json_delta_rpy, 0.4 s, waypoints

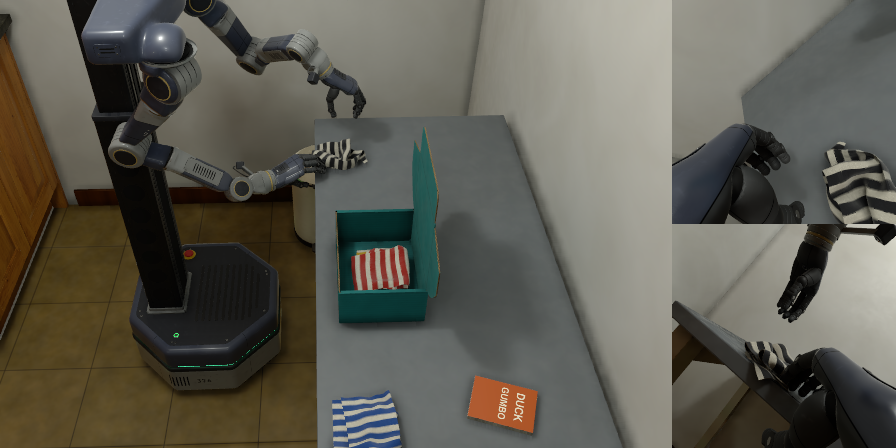R 383 -31 786, 67 33 -66, 59 30 75, 54, tips 15 13 124, 21 82 125, 4 82 125, -12 81 122, -27 83 109. L 483 74 923, 0 0 -100, -100 1 0, 46, tips 14 -16 124, 21 -77 125, 4 -78 125, -13 -78 122, -28 -80 109. Base. Camera 399 -1558 2044, 3 72 -69, 100 -4 0

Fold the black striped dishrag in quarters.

{"right": {"position": {"x": -8.2, "y": 0.3, "z": -2.4}, "rotation": {"roll": -0.1, "pitch": 0.3, "yaw": 0.0}, "grip": 0.41, "thumb": {"thumb_x": -0.1, "thumb_y": 0.2, "thumb_z": 0.0}, "index": {"index_x": 0.0, "index_y": -5.0, "index_z": 0.1}, "middle": {"middle_x": 0.0, "middle_y": -3.9, "middle_z": 0.1}, "ring": {"ring_x": 0.0, "ring_y": -0.2, "ring_z": 0.0}, "little": {"little_x": 0.0, "little_y": -0.1, "little_z": 0.0}}, "left": {"position": {"x": 0.1, "y": 0.0, "z": 0.0}, "thumb": {"thumb_x": 0.1, "thumb_y": 0.3, "thumb_z": 0.0}, "index": {"index_x": 0.0, "index_y": -0.2, "index_z": 0.0}, "middle": {"middle_x": 0.0, "middle_y": -0.1, "middle_z": 0.0}, "ring": {"ring_x": 0.1, "ring_y": 0.5, "ring_z": 0.0}, "little": {"little_x": 0.1, "little_y": 0.5, "little_z": 0.0}}, "base": {"forward": 0.0, "left": -0.1, "turn_left": 0.0}}
